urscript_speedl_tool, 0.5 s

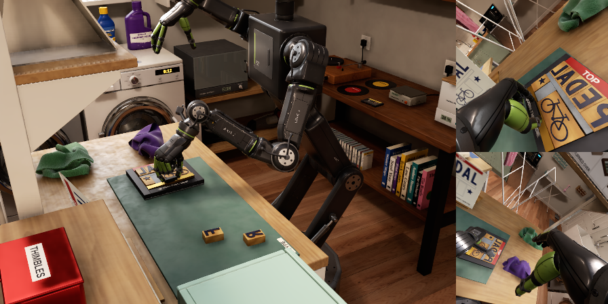R -172 390 1534, 0 100 0, -94 0 -34, 96, tips 15 -12 123, 21 106 124, 4 106 125, -13 107 122, -28 104 102. L -193 738 1332, 2 100 -1, 88 -2 47, 22, tips 15 -21 124, 16 -70 125, 7 -45 63, -10 -43 56, -22 -42 51. Base. Camera 788, -1 44 90, 100 2 0

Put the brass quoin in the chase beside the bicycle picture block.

speedl(in_tool([0.000, 0.000, 0.000, 0.00, 0.00, 0.00]), a=5) # right
rq_move(0) # right
set_thumb([0.000, 0.000, 0.000]) # right
set_index([0.000, 0.000, 0.000]) # right
set_middle([0.000, 0.000, 0.000]) # right
set_ring([0.000, 0.000, 0.000]) # right
set_little([0.000, 0.000, 0.000]) # right
speedl(in_tool([-0.002, 0.002, 0.018, 0.08, 0.01, 0.00]), a=5) # left
rq_move(236) # left
set_thumb([0.000, 0.000, 0.000]) # left
set_index([0.000, 0.000, 0.000]) # left
set_middle([0.000, 0.000, 0.000]) # left
set_ring([0.000, 0.000, 0.000]) # left
set_little([0.000, 0.000, 0.000]) # left
set_base([0.000, 0.000, 0.000])
